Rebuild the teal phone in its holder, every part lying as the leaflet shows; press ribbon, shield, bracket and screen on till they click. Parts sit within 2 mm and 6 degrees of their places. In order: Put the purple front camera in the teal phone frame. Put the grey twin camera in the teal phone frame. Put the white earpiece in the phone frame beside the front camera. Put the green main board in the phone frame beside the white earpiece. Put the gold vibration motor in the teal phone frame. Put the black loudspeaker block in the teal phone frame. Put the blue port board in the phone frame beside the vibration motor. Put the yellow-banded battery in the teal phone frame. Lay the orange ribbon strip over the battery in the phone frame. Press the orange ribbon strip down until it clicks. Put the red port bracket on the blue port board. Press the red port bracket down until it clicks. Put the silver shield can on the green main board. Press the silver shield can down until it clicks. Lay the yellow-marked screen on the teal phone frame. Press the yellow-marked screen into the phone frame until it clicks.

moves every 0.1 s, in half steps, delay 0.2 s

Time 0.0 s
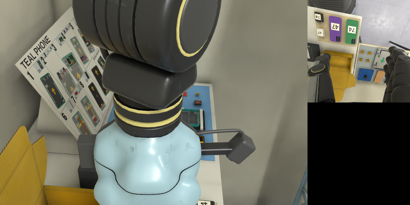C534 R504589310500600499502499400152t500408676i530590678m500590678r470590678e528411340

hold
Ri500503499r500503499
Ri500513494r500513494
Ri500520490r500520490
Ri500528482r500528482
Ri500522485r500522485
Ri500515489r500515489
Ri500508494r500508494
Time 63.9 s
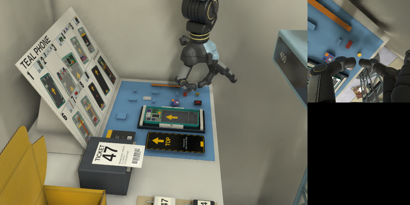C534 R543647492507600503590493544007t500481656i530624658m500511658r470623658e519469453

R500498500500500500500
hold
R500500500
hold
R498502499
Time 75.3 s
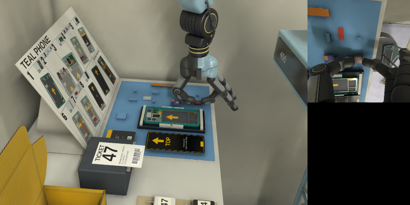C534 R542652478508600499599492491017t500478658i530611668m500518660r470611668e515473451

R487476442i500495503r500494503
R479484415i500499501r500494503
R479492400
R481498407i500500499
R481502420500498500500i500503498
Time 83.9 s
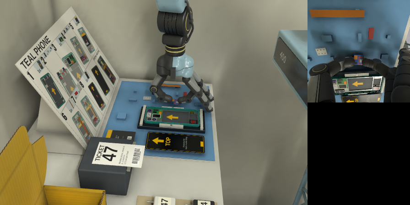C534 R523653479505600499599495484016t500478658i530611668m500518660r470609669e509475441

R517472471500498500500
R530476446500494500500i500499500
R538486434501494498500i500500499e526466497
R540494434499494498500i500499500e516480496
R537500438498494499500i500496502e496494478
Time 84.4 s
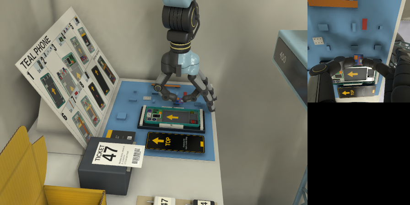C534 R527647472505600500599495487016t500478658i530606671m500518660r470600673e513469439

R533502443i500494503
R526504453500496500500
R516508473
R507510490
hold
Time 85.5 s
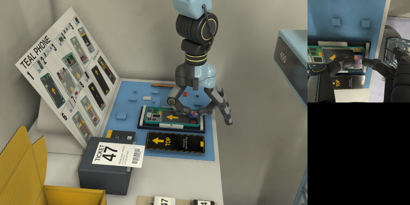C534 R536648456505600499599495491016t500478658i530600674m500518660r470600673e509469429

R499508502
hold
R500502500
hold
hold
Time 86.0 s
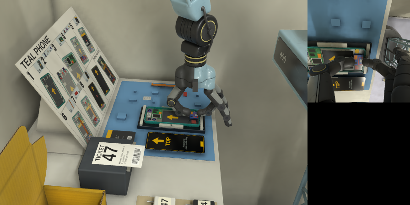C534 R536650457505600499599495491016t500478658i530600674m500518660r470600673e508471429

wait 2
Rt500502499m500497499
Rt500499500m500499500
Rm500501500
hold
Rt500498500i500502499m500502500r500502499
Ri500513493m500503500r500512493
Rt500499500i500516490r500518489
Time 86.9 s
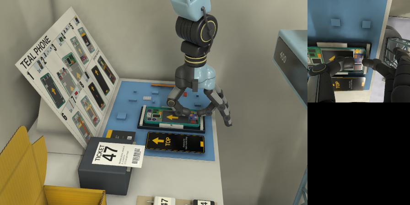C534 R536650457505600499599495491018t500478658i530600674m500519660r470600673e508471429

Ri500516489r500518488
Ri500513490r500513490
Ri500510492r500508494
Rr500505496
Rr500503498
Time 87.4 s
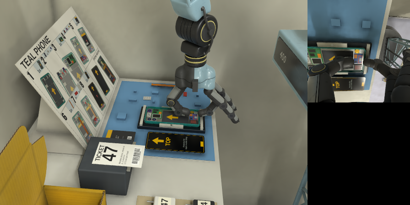C534 R536650457505600499599495491022t500476658i530620661m500521660r470620660e508471429

hold
R498494499t500497500i500501499m500503500
R497482497t500493500m500507500
R482472491499500502500t500490500m500510500
R458468480t500489501m500511501
R437474472499500502500t500488506m500512506
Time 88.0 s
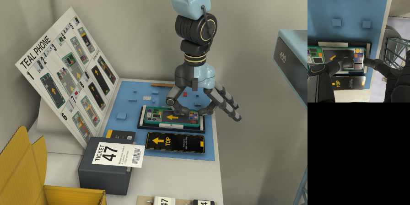C534 R535648457505600499599495491026t500474658i530624657m500524660r470625657e510469430

R428486469501498502500t500488511m500512511
R428496467
R422498461499500502500e486502448
R418498460e482504439
R414498461501500504500t500499501e483508437
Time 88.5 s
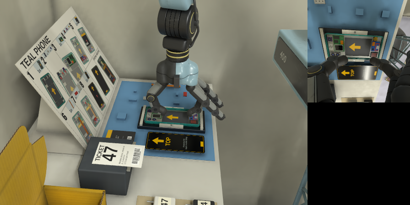C534 R520643450504600500600496492060t500458667i530624657m500541670r470625657e517460429

R408500459e482510439
R410500458501500504500e483512435
R414500461e483516429
R427500464e485518435
R439500472499500502500e488516449
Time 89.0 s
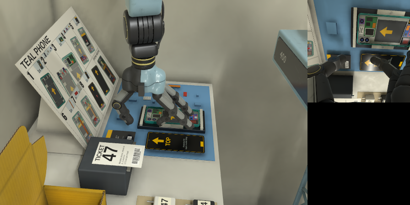C534 R497643439502600500600499492064t500455670i530624657m500542671r470625657e512462410

R459504482e489512472
R478510490e491510493
R492508498e494506505
R498502501499500502500e499500504
hold
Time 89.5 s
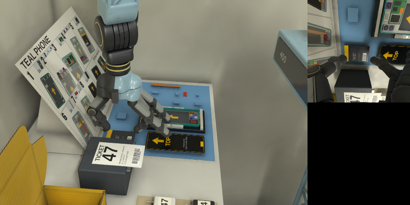C534 R483644432501600500600499492063t500456669i530624657m500542671r470625657e508467398

hold
R501510498
R501518498
R501522498
R500522500
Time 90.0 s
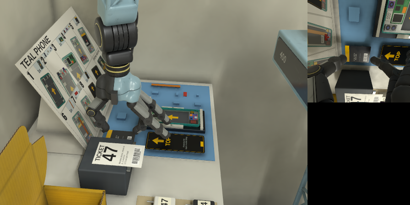C534 R483645432500600500600500492063t500456669i530624657m500542671r470625657e507468399

R500518500
R500512500
R500508500
hold
Rt500499501
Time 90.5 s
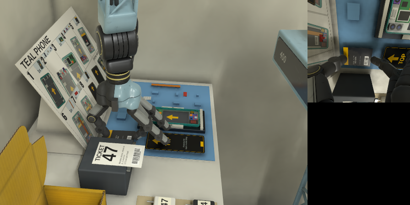C534 R483649432500600500600500492063t500456669i530624657m500543671r470625657e505470402

hold
hold
Rt500503495
Rt500505492
hold
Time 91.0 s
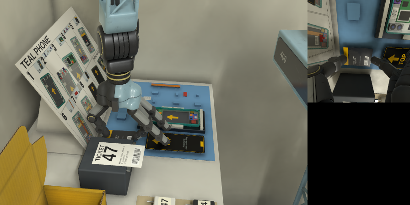C534 R483649432499600500600501492063t500456669i530624657m500543671r470625657e505470403

Rt500503498m500497500
R502502499t500501505i500498502m500492499r500499501
Rt500502505i500494505m500490499r500495504
Ri500493506m500491499r500493506
Rt500504501i500492506m500493498r500493506
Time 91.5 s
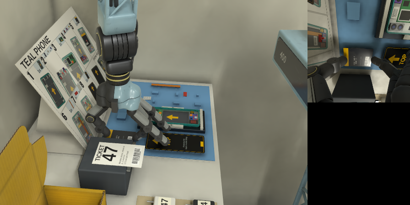C534 R483650432500600500600500492063t500458664i530624657m500543671r470624657e505471402

Ri500492506m500493498r500492506
Rt500505499i500492506m500492498
R500506500t500506499i500492505m500492499r500495504
Rt500504499i500505497r500505496
Ri500505497r500505496
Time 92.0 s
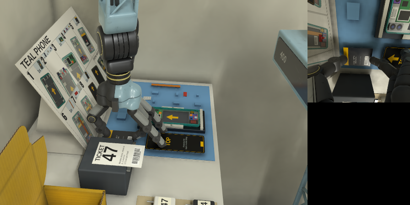C534 R483649432499600500600500492059t500458667i530613666m500540670r470613666e505471403

Rm500494499r500502499
Ri500503498r500502499
hold
Rt500503500r500502499
hold
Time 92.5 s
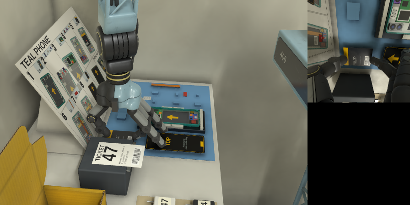C534 R483649432500600500600500492059t500457667i530617664m500540670r470615665e505471402

hold
hold
hold
R500502500500500500500i500506495r500510491
R500496500
R500484500r500508493
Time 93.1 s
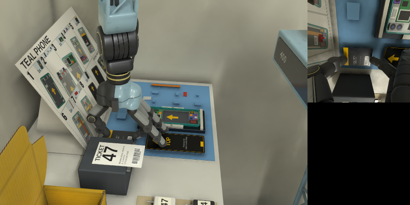C534 R483649432500600500600500492059t500457667i530617663m500540670r470617664e505471402

R504474501i500505495
R527468516
R553472532i500504496
R574482546e529468567
R586492550e522478569
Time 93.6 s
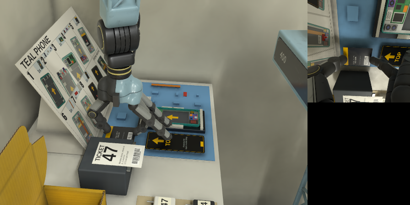C534 R485645433500600500600500492059t500457668i530623659m500539670r470626655e508467402

R587498552e517486565
R587500552501500498500e513492556
R585502551e512498551
R580502546e514498554
R568504538e506504543
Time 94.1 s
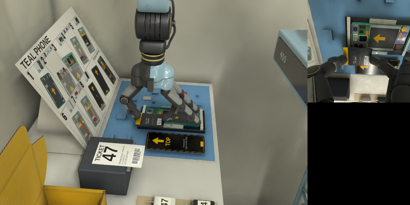C534 R506642446499600500600501492059t500457668i530624658m500539670r470626655e514461420

R555508532
R534514520501500498500
R514516508
R506512502
hold
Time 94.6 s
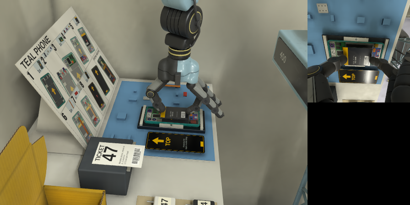C534 R522644455500600500600500491059t500457668i530624658m500539670r470626655e515463429

hold
hold
hold
R498504499
R500508500
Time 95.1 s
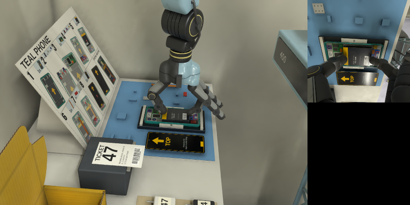C534 R523645456500600500600500491059t500457668i530624658m500539670r470626655e513465428

R500510500
R500506500
hold
hold
R500502500
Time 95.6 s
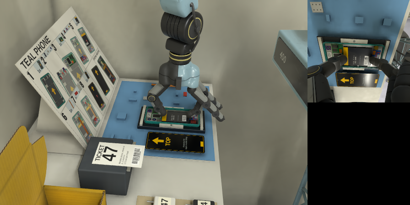C534 R523647456500600500600500491059t500457668i530624658m500539670r470626655e511467427

hold
R500500500
hold
hold
hold
hold
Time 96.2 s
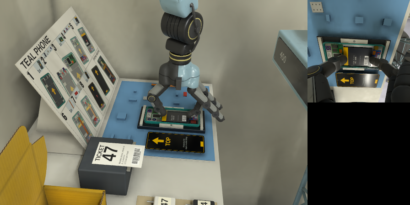C534 R523647456500600500600500491059t500457668i530624658m500539670r470626655e511467427

hold
hold
hold
R499500502
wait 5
Rt500502499i500499500m500499499r500497503
Rt500505499i500496503m500495499r500493506
Ri500493506r500493506
Ri500494505r500493506
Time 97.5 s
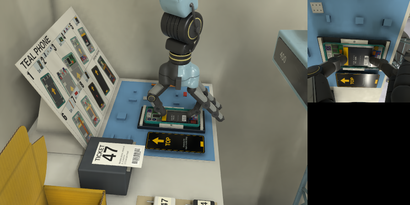C534 R523647456500600500600500491059t500457667i530622659m500539670r470625656e511467428

Rt500504499i500496503r500492506
Ri500497502r500492506
Rt500503499m500495499
Rt500501500i500501499m500498500r500501499
Rt500500501i500502498m500500501r500505496
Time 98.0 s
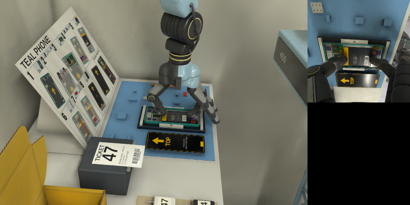C534 R523647456500600500600500491059t500458667i530612667m500540670r470613666e511467428

Rt500499501i500502499m500501501
Rt500499502i500500501m500502502
Ri500501500
Rt500498502i500505496r500504497
Rt500499501
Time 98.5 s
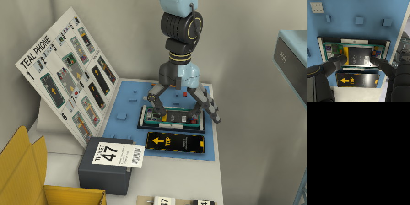C534 R523647456500600500600500491061t500457669i530614666m500541672r470617663e511467428

R500490500500496500500t500494507m500505506
R499476502500492500500t500489508i500504497m500511508r500503498
R502470509500472500500t500488506i500504496m500511505r500503497
R502474515500448500500t500493502i500504496m500506501
R501486519498432499500t500498500i500504496r500502498
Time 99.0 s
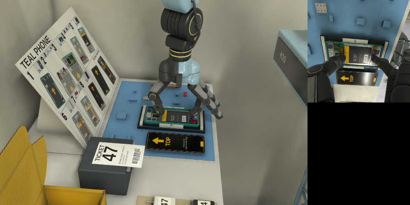C534 R523644456500600501600500496076t500449676i530620661m500549678r470622659e514464428

R499494525498424499500t500500499i500505496
R500500529500422500500
R497500530500422500500i500505496
R497500532500422500500i500504496
R496500534500422500500i500502498e501506519
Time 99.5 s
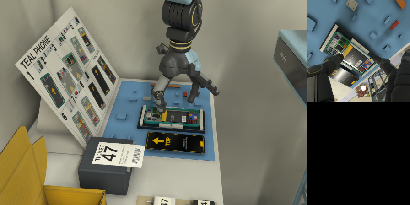C534 R523641463500600500581500558084t500445676i530622660m500552678r470624657e516461429

R495500538500422500500e500506521
R495500540500422500500e503504526
R494500542500422500500e508504531
R494500544500422500500e511504532
R491500545500422500500
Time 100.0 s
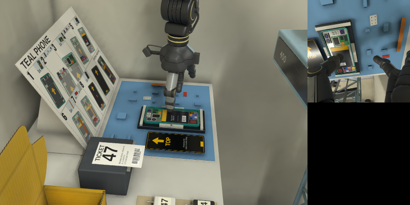C534 R522641472500600500521500598084t500445676i530624657m500552678r470624657e516463435

R490500549500422500500
R489500551500422500500
R489500553500422500500
R488498555500422500500
R487498559500422500500e510508536
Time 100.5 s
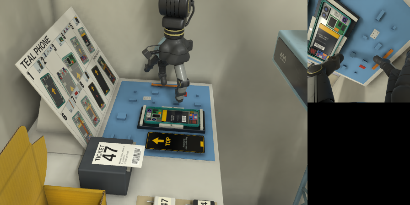C534 R519641485500600500450500587084t500445676i530624657m500552678r470624657e520464444

R487500561500424500500
R485500558500426500500
R487500552500436500500
R489500545500448500500
R492506529500466500500
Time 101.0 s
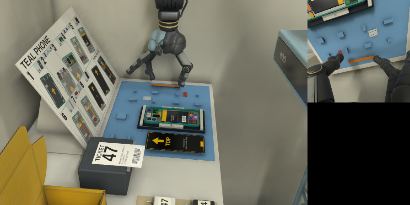C534 R516641501500600500406500534084t500445676i530624657m500552678r470624657e523466455

R495510517500482500500
R498508508502492501500
hold
hold
hold
